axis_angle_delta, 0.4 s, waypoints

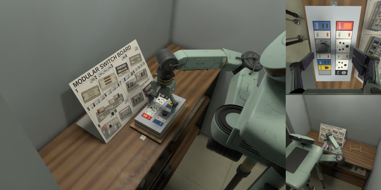R 532 -93 883, 0 0 -100, 100 1 0, 106. Base. Camera 235 497 1566, 41 -60 -69, -82 -57 1

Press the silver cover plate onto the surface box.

position: 0.0 0.0 -1.4
